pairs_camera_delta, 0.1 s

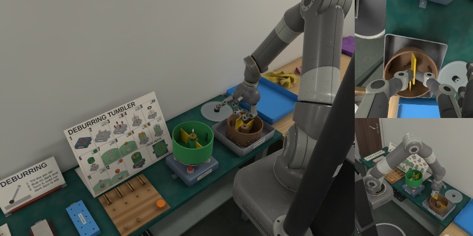R 295 -10 1349, -5 73 68, -70 -51 50, 0, tips 0 -11 175, 30 113 167, 0 9 178, -30 112 167. Base. Camera 1812, -1 -77 -64

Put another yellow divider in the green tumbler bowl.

position x=-18 y=-21 z=-33 rotation rx=-0.2 ry=+0.2 rz=+0.1 thumb thumb_x=+0 thumb_y=+24 thumb_z=-13 index index_x=+0 index_y=-8 index_z=+5 middle middle_x=+0 middle_y=-37 middle_z=-23 ring ring_x=+0 ring_y=-8 ring_z=+5 | base forward=+0 left=+0 turn_left=+0.0
